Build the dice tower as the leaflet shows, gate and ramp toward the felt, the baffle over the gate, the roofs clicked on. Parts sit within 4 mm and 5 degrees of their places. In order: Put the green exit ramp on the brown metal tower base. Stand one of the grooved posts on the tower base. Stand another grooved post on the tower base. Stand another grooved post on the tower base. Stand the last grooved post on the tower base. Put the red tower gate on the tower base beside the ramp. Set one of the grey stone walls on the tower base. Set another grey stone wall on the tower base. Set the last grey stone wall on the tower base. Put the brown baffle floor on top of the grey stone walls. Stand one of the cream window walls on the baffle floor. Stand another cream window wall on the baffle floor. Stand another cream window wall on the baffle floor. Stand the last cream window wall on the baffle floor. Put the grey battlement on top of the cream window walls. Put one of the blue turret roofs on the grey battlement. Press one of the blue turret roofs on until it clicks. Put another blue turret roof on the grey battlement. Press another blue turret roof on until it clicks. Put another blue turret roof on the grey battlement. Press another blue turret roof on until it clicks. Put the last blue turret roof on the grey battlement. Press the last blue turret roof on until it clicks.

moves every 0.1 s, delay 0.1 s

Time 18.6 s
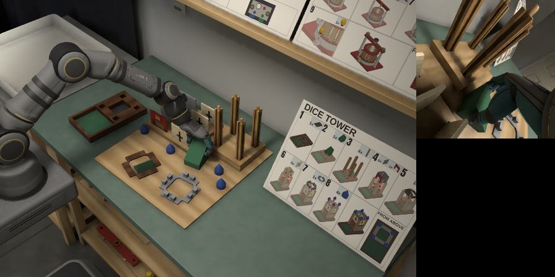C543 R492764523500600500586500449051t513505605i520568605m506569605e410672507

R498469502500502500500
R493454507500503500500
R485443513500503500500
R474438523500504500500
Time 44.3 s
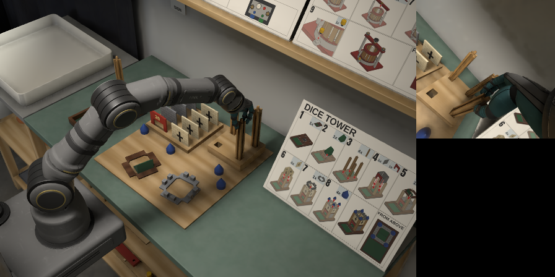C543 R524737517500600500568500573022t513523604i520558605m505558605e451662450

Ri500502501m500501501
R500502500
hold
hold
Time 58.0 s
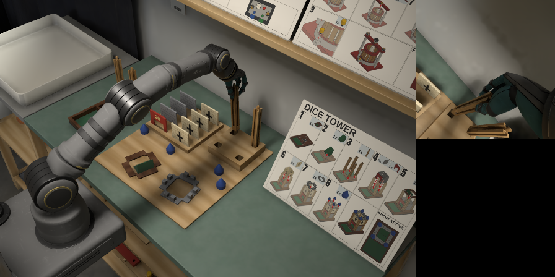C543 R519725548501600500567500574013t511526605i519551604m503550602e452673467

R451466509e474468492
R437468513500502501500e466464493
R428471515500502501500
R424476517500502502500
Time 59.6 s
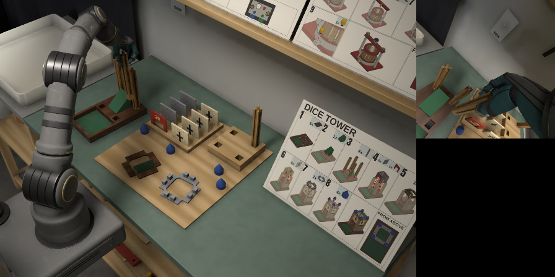C543 R424718577494600499574506568013t511525605i519551604m503550602e416660479

R437530529500501502500
R447529525
R457526520501501501500
R472522514
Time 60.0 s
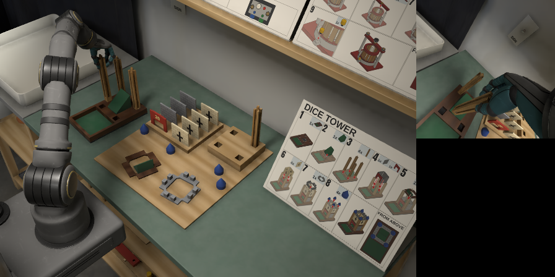C543 R408727585492600498574507567013t511525605i519551604m503550602e408670489

R484518508
R493512504
hold
hold
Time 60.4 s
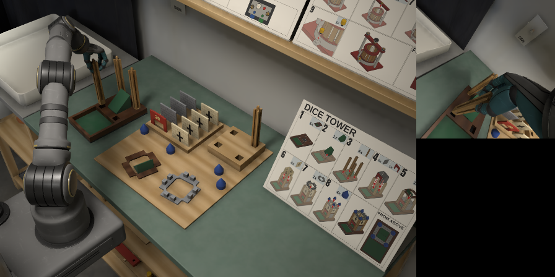C543 R403732587493600499574506566013t511525605i519551604m503550602e405674491

hold
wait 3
R501500500499500500500
R500502500497500500500
R500505500496500499500
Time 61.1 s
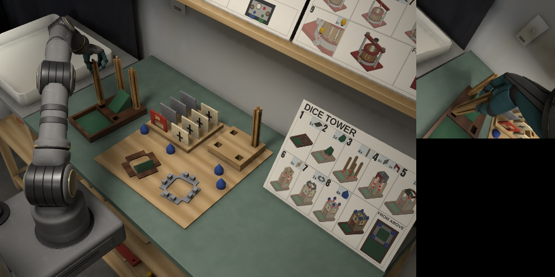C543 R403732587493600498574507567013t511525605i519551604m503550602e405675492

R500507500
R502507500
R502507499
R502507499
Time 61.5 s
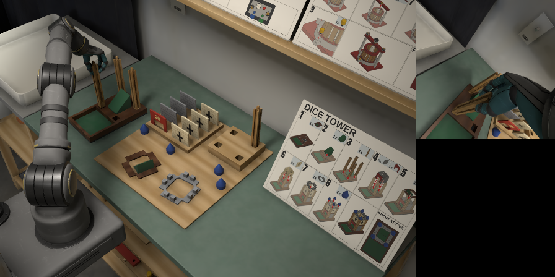C543 R403735587494600495574508566013t511525605i519551604m503550602e405677493

R501506499
R501507500
R501507500
R501507499
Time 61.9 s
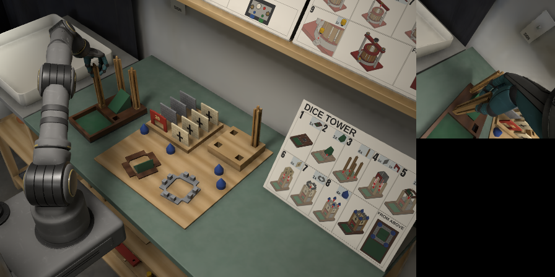C543 R403737587494600495574508566013t511525605i519551604m503550602e405678493

R501507499
R501506499
hold
hold
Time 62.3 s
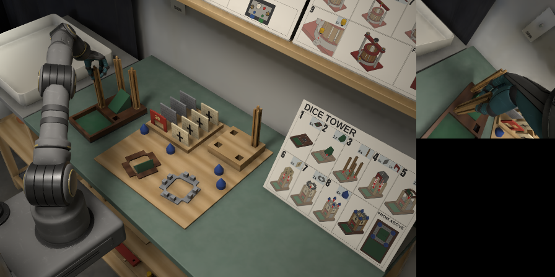C543 R403739587494600495574508566012t511525605i519551604m503550602e405678494

hold
R501501499t500509498i500496499m500495498
R501502499t500502500i500499500m500499500
R501501500t500499500i500501500m500501500
R501499500t500499500i500502500m500502500
R500495500t500499499i500502500m500502500
R500489499t500498499i500503500m500503500
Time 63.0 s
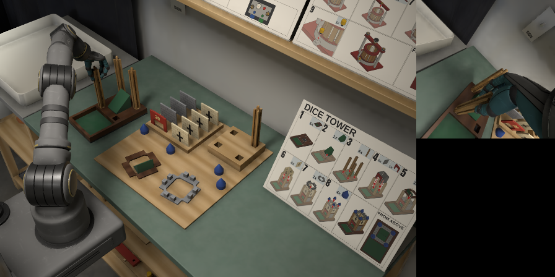C543 R403739587494600495574508566017t511523606i519553604m502552602e405678494

R500480499t501492499i500508501m500508501
R501473499t501490499i501511501m501511502
R501466499t501493500m502509502
R503462499t501497500i501504501m502504502
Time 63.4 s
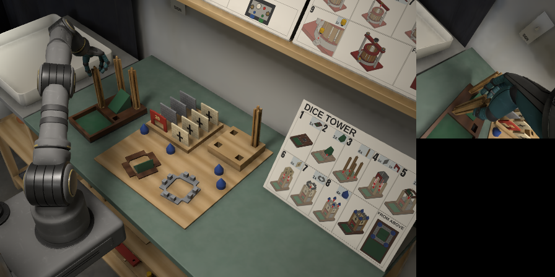C543 R403732587494600495575508566035t512515605i519563605m503562604e404677493

R510466495t501500500m502501501
R521472491500499500500e514484490
R538477484e524473482
R553480478501499499500e530467475
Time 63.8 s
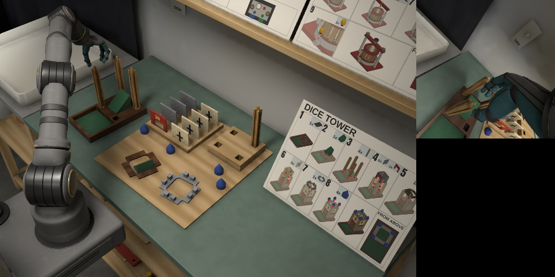C543 R408722585494600496574508567037t512514605i520564606m505563605e408672490

R566480473
R573482469501499498500
R578484468501498498500
R579486467502498498500
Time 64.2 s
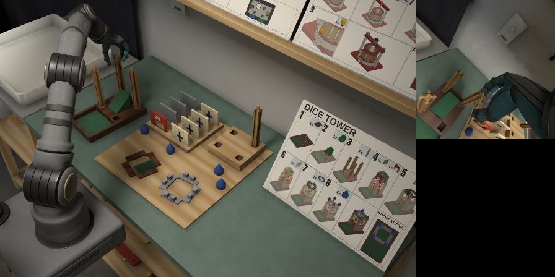C543 R430716576495600497573505568037t512514605i520564606m505563605e417661479

R580488467502498498500
R579490466502499498500
R580492466502499497500
R580494466502498497500
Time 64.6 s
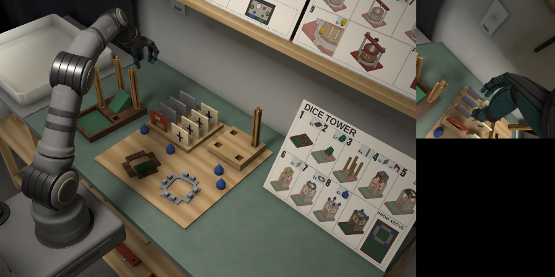C543 R459713565498600500572501570037t512514605i520564606m505563605e424656469

R580496467502498497500
R580498467502498498500
R580500467502498498500
R580502466502498498500
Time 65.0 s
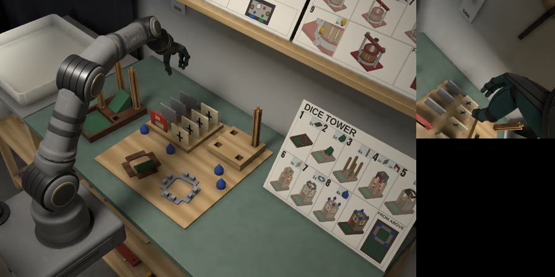C543 R481712555500600501570499571037t512514605i520564606m505563605e432655464

R580504467502498497500
R579506467502499497500
R579508467502499497500
R579510467502499498500
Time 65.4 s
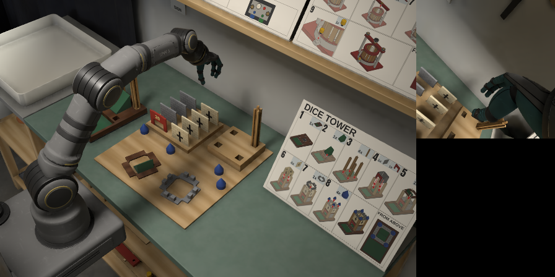C543 R509714544503600504569495572037t512514605i520564606m505563605e442659460

R576513468502499498500
R571516470502499498500
R559517475
R547517480501499499500
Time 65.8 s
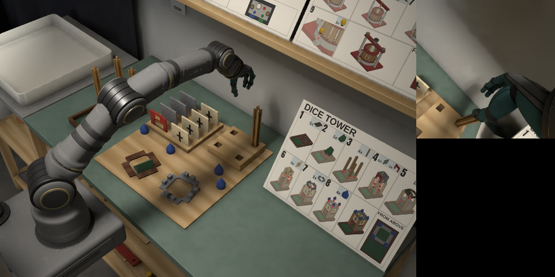C543 R530719535505600505568493573037t512514605i520564606m505563605e454669458

R530517487
R517516493
R507512497501500499500
hold
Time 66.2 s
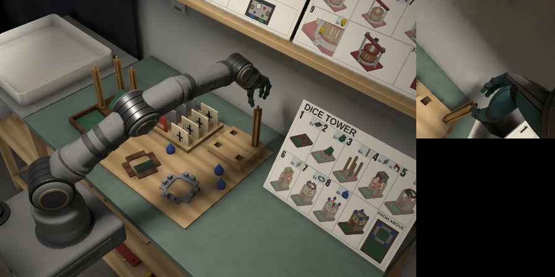C543 R537724532505600506567492574037t512514605i520564606m505563605e459676459

hold
hold
hold
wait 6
R499509500t500502500i500498500m500498500
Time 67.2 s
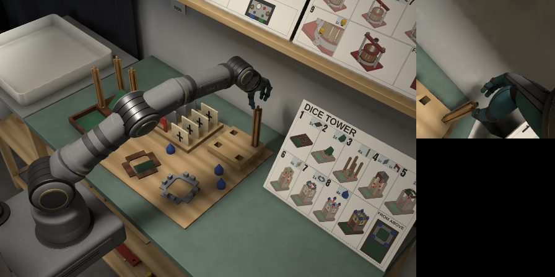C543 R538724532506600506567491573037t512514605i520564606m505563605e459675458

R499519500500501500500t501506499i500496499e503503497
R499530500t500503500i500497500
R499535500t500503500i500498500m500498500
R499532500t500508499i500495499m500495499
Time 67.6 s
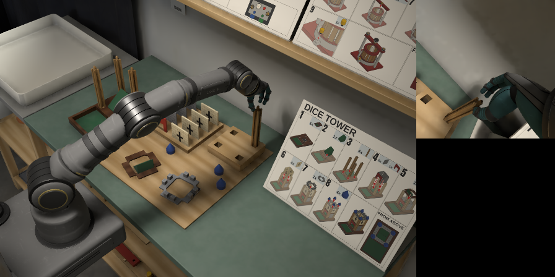C543 R537732532506600506568492573030t513518604i520560605m505561605e460677458

R500526500t500501500i500499500m500499500
R500515500t500506499i500496499m500497499
Rt500497501i500502501m500501501
hold
